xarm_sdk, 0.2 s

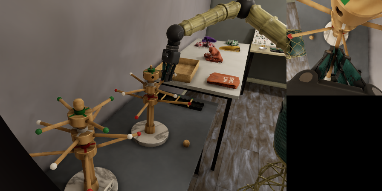R 728 -31 327, 5 15 -99, 94 -34 0, 10. Camera 330 903 756, 44 -76 -47, -86 -51 2
arm.set_servo_cartesian([728.3, -31.3, 326.7, -179.8, -9.1, 69.9])
arm.set_gripper_position(78)

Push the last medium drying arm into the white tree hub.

arm.set_servo_cartesian([731.4, -21.9, 325.6, -179.9, -9.4, 70.1])
arm.set_gripper_position(3)
